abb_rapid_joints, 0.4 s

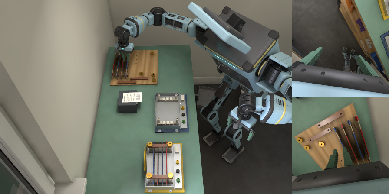R joints 116 79 -77 90 89 -99 -24, 468 -546 127, -1 0 -100, 57 -82 0, 18. L joints 141 65 -92 118 106 -101 54, 429 317 201, -1 -1 -100, 0 -100 1, 110. Torso joints 356. Base. Camera 1242 714 1445, -38 -53 -76, -76 64 -7
T_ROB_R: MoveAbsJ [116.2,79.1,-76.6,90.0,89.1,-99.4,-24.0], vmax, fine, tool0;
T_ROB_R: g_MoveTo 17.7;
T_ROB_L: MoveAbsJ [141.0,65.4,-91.8,117.6,105.9,-100.7,53.7], vmax, fine, tool0;
T_ROB_L: g_MoveTo 110.0;
Set_torso [356.5];
Set_base [0.0,0.0,0.0];

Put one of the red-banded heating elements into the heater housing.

T_ROB_R: MoveAbsJ [112.6,83.0,-76.3,81.9,87.7,-95.5,-48.2], vmax, fine, tool0;
